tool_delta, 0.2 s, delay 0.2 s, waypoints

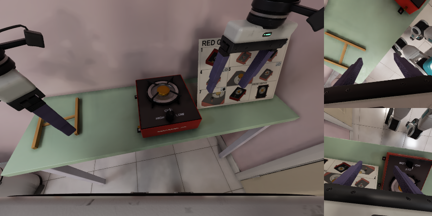R 202 246 280, 0 100 0, -98 0 -20, 100. L -298 290 180, 0 100 0, 83 0 -55, 100. Base. Head 0 52. Camera 466, 0 79 61, 100 0 0

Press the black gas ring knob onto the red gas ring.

done
